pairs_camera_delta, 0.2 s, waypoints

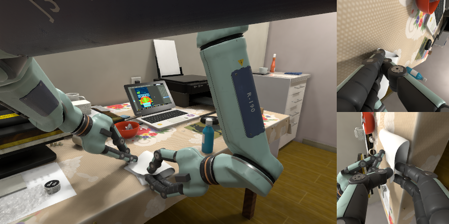R -40 171 570, -71 23 66, 26 96 -6, 0, tips 0 -11 175, 15 14 179, -15 9 177. L -129 121 670, 52 46 72, 21 -89 41, 0, tips 0 -25 175, 15 -28 192, -15 -25 191. Camera 362, 1 -96 -29

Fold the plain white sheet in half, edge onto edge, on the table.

R: position x=+2 y=-2 z=+7 rotation rx=-0.1 ry=+1.2 rz=+1.9 thumb thumb_x=+0 thumb_y=+0 thumb_z=+0 index index_x=+0 index_y=-10 index_z=-4 middle middle_x=+0 middle_y=+0 middle_z=+0 | L: position x=+0 y=+5 z=+1 rotation rx=+0.1 ry=+0.1 rz=+0.2 thumb thumb_x=+0 thumb_y=-20 thumb_z=-13 index index_x=+0 index_y=+13 index_z=-2 middle middle_x=+0 middle_y=+12 middle_z=-2
